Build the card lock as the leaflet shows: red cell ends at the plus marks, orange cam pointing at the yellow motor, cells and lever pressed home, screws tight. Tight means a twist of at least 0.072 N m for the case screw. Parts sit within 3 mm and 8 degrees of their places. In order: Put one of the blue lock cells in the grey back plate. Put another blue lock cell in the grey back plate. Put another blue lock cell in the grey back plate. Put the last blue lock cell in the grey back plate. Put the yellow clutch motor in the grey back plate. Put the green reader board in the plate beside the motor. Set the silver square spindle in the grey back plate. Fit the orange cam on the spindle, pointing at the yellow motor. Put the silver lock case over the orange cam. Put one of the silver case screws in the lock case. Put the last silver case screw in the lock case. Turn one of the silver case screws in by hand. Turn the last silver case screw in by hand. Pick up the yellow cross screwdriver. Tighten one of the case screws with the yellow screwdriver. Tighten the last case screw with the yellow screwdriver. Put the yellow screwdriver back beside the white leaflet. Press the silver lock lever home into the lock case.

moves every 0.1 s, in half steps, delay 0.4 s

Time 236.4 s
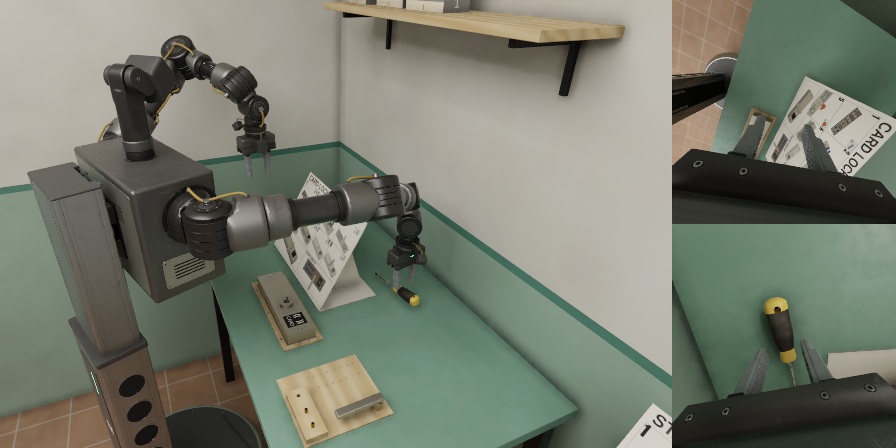C528 R551705535500600500417500444046e524611486 L437639587500600500580500560050e382554613

hold
hold
B500500499
B500500490
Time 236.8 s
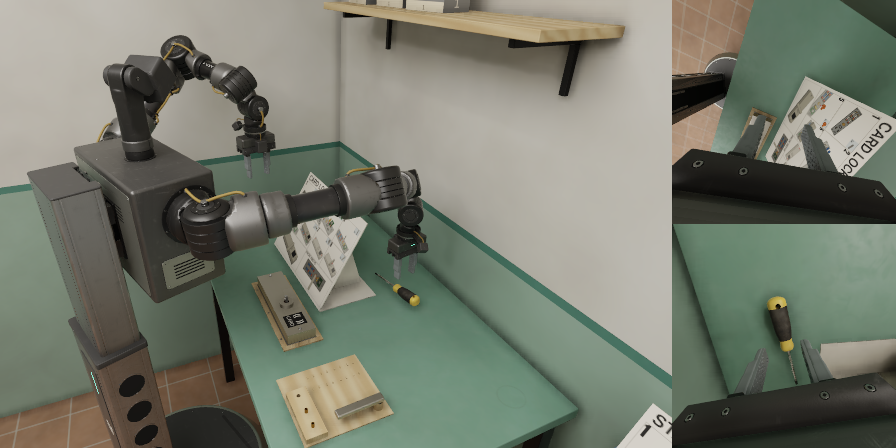C528 R551697535500600500417500444046e525605484 L437639587500600500580500560050e382554613

B500500473
R501500497500502500500 L503500497 B500500455
R503500492 B500500444
B500500439
L501498497 B500500442
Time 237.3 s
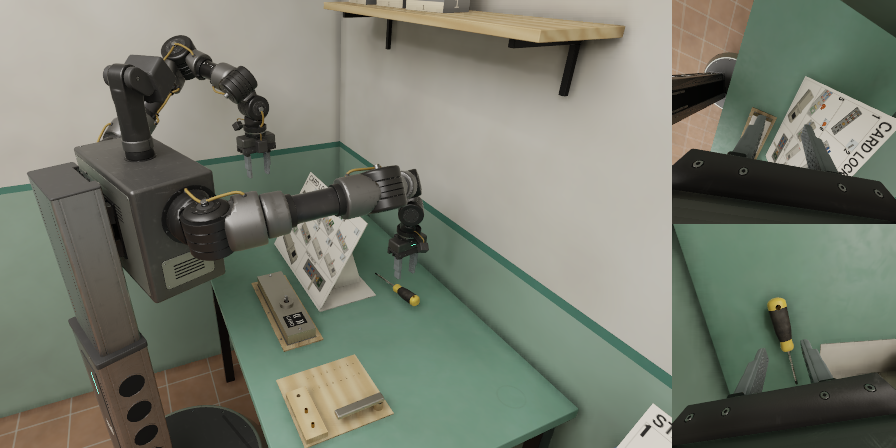C528 R551697534500600500416500445046e525605483 L438639587500600500581500559050e383554613

B500500453
B500500470
R498498505
R499500507 L496502506
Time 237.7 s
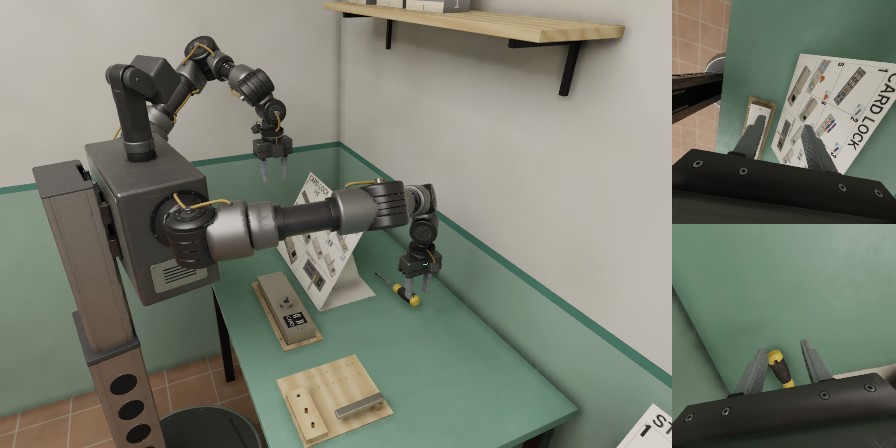C528 R557697506500600500409500459046e523604460 L454639576500600500589500546050e403554610

hold
hold
hold
L501498497
